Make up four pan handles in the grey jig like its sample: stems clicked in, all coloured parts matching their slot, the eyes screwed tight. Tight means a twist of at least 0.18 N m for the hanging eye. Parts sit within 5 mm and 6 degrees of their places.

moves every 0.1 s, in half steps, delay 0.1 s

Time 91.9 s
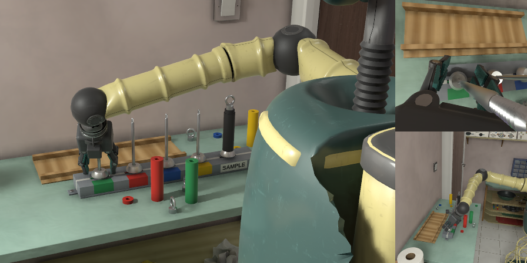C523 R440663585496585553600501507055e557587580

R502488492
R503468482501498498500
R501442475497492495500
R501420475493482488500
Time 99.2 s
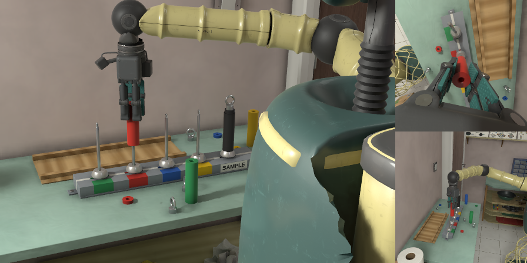C523 R461636590500600500512500599027e582584587

R500560500502498501500e503528505
R501540498e499522504
R501526498
R500512500
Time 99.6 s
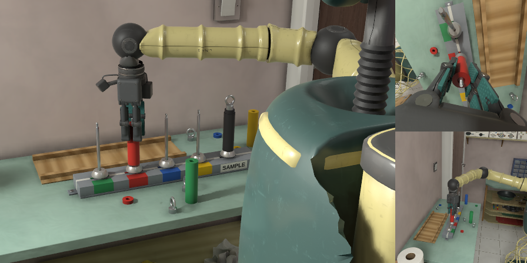C523 R461644590499600501511499599027e582589588

hold
hold
R500502500501500498529
hold
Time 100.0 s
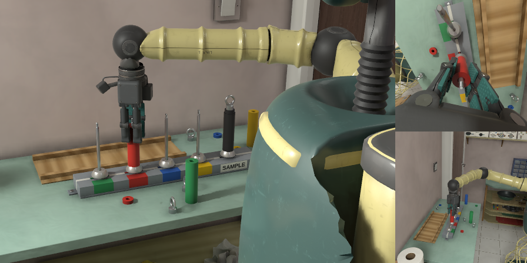C523 R461644590499600501511499599030e582589588

hold
hold
R500482500
R500452500
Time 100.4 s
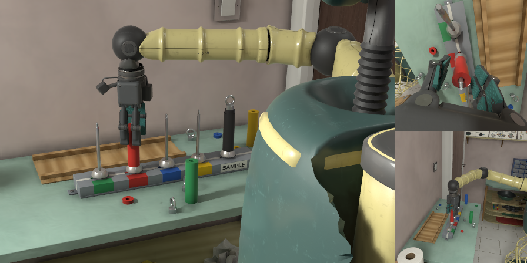C523 R461643591500600501511499599056e582588587

R504420501
R511400507
R527406522
R553428541498502499500e549476503
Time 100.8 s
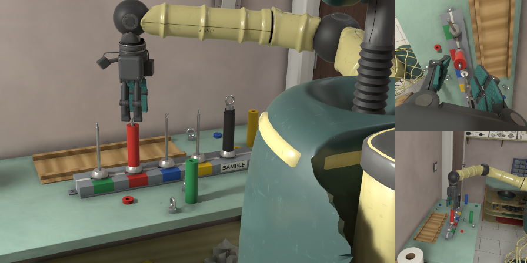C523 R464624593500600502511498599056e585578586

R573454559
R583476568
R585492567
R585502567
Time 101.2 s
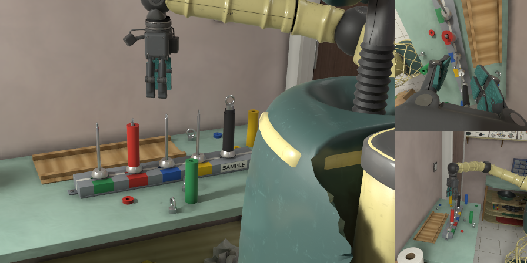C523 R482617606499600501512499599056e600577588

R587508569500500500500e575516506
R591510571e573520506
R589512568e570518503
R587510568
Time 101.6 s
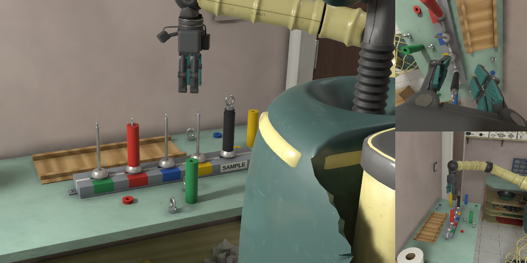C523 R504620623499600501512500599056e617580588

R585512567
R587512569
R587514569
R585516567e551518495
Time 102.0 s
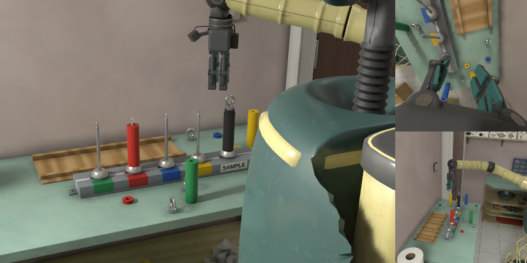C523 R523623639499600501512499599056e630582587

R583520566e549524495
R583528566
R573544557
R558564545
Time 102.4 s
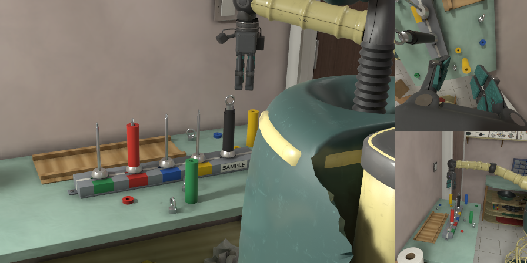C523 R540631652499600501512500599056e640587586

R536572528
R513568512
R502550501
R499520498
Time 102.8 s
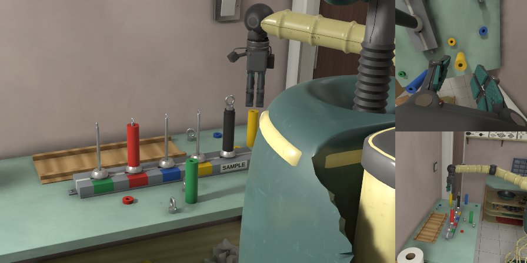C523 R544643655500600501512499599056e643593586

hold
R499498498
hold
R496500499
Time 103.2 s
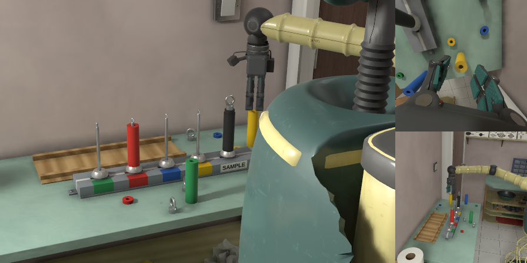C523 R544644655500600501512499599056e643593586

R496502499
R499516498
R499532498
R498542499e499522502
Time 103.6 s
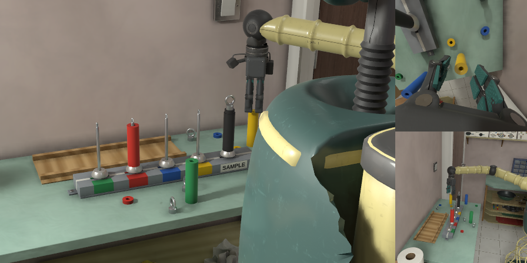C523 R543647654500600501512499599056e643595586

R498542499e499524502
R499536498e502518501
R502530499e502512501
R502518499e502508501
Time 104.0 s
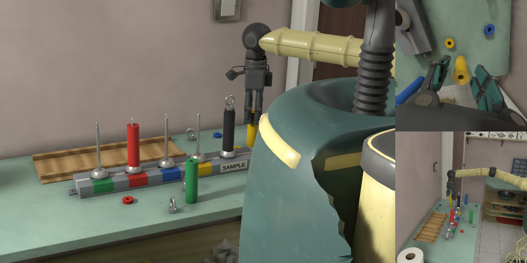C523 R543656655500600501512499599056e643599586

Re502506501
hold
hold
hold
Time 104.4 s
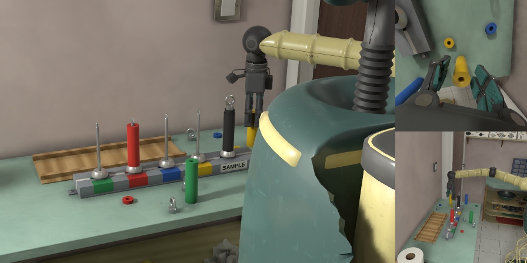C523 R543656655500600501512499599056e644599586

hold
R498498499
hold
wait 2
R498500499500500500460
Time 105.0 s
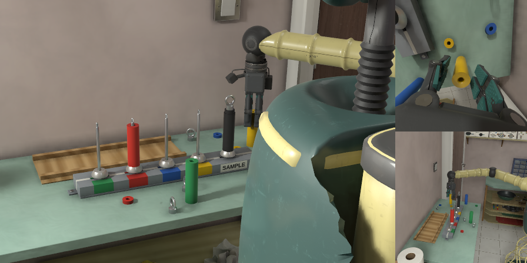C523 R543656655499600501512499599056e644599586

R498500499500500500460
R498500499500500500460
R501498498500500500460
R501500498500500500490
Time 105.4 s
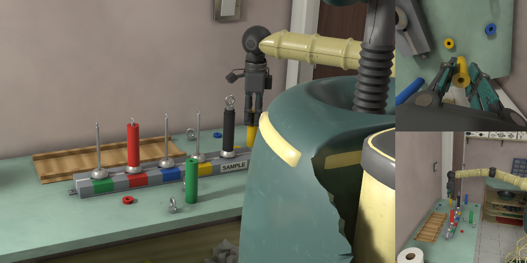C523 R543656655499600501512499599028e643599586

R500500500500500500490
R498484499500500500490
R498456499
R489430495
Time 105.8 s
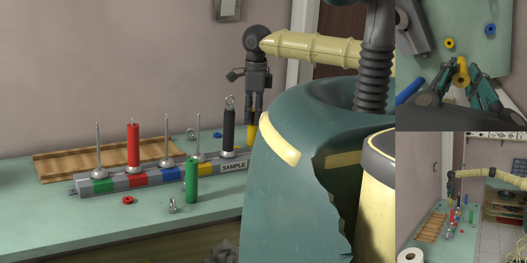C523 R543653655499600501512499599028e643598586

R472416490
R450424484
R427436480
R416448475e433476511
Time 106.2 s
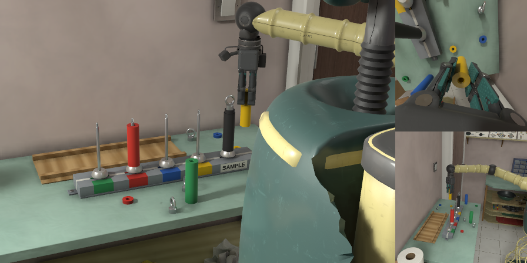C523 R531635651499600500512500599028e635590587

R413450470e433480509
R417452461e438478506
R424448452e448474502
R433446440
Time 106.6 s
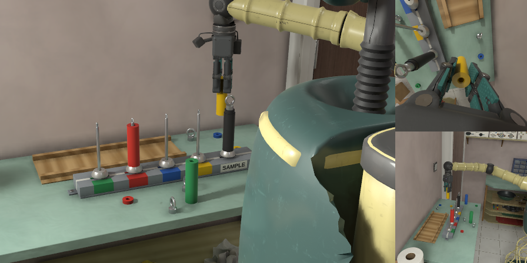C523 R515626644500600501512499599028e622585589

R443446428
R457450422
R471450415
R481454412
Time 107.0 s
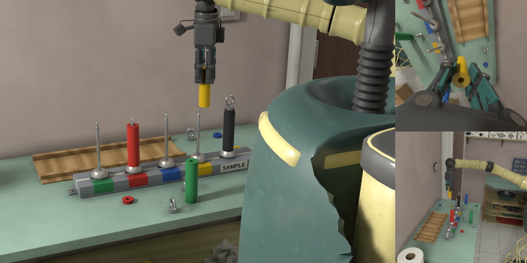C523 R505613624499600501512499599028e618578588

R485458411e504480495
R489470420e503488497
R492488438e502496499
R496500462
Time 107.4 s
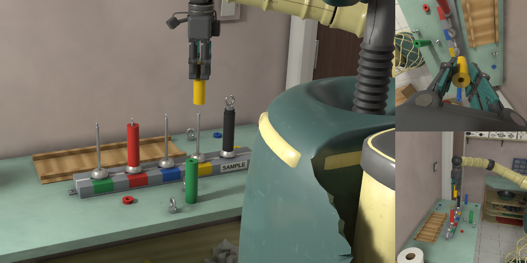C523 R502609609499600501512499599028e619574587

R500502485
hold
R500500500
hold
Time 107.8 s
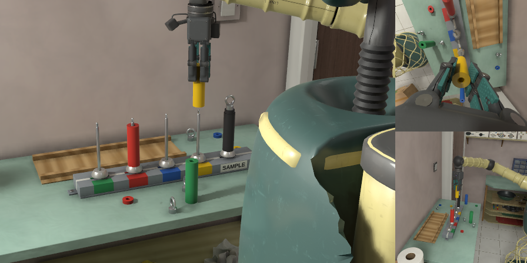C523 R502609608499600500512500599028e619575587

hold
R500510500
R501524498
R500534500
R500540500
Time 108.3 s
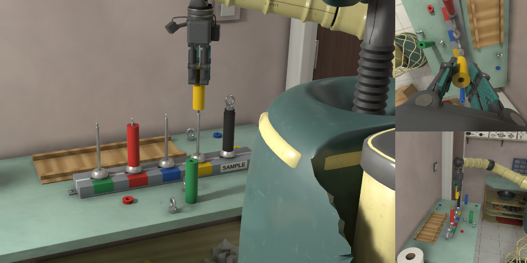C523 R502613608499600501512500599028e620577587

R501554498
R501570498
R500582500e506542508
R500586500e506546508
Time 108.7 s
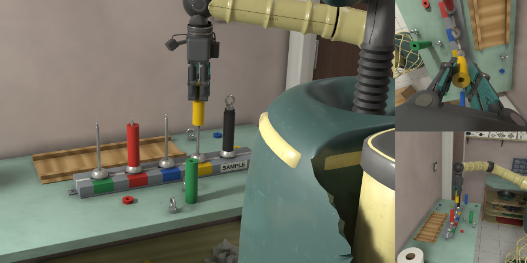C523 R502626608500600500512500599028e621583589

R498578499e505538505
R498562499e505530504
R501542498e501520502
R501526498e499514502
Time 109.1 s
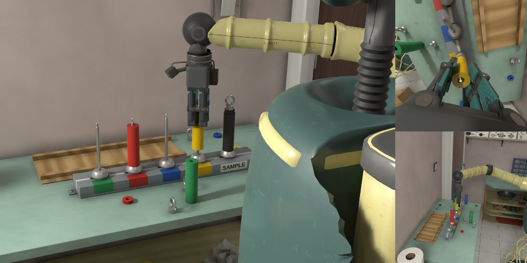C523 R502643608499600500512500599028e622590590

hold
R500502500
hold
hold
R500502500501498498528
